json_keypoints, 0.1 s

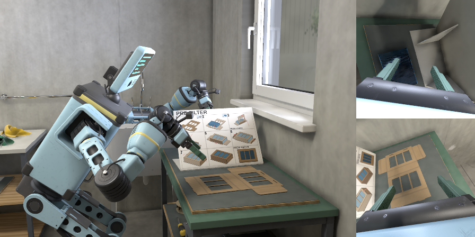R 532 -317 936, 73 7 -68, 8 -100 -3, 110. L 665 251 965, 38 -36 -85, -30 -92 26, 83. Base. Camera 410 -1579 1294, 3 98 -17, 100 -3 -1
{"right": {"points": [444.6, -326.1, 1018.3, 526.8, -252.4, 938.1, 536.7, -382.0, 934.6]}, "left": {"points": [619.5, 294.1, 1066.9, 649.2, 203.3, 977.8, 680.1, 297.9, 951.2]}, "base": [0.0, 0.0, 0.000]}

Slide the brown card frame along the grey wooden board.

{"right": {"points": [470.3, -303.2, 1013.4, 559.6, -240.6, 931.3, 549.0, -370.0, 924.1]}, "left": {"points": [631.5, 295.2, 1062.6, 666.2, 210.5, 970.3, 690.4, 304.7, 947.1]}, "base": [-0.3, 0.2, 0.000]}
